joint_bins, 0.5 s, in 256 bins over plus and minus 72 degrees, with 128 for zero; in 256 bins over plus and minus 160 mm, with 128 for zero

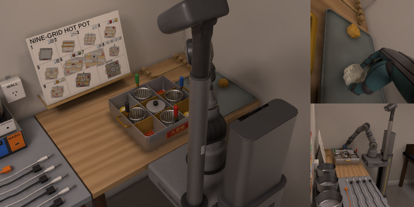R joints 13 20 -28 123 -46 3 51, 382 -301 50, -10 -12 -99, 71 -71 1, 28, tips 12 11 104, 13 66 105, 5 36 57. Torso joints 519. Base. Camera -646 690 1109, 65 -44 -62, -58 -81 -3

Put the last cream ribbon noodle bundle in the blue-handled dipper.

147 98 158 124 175 160 67 41 128 128 128 128 128 128 128 128 126 128 128 128 128
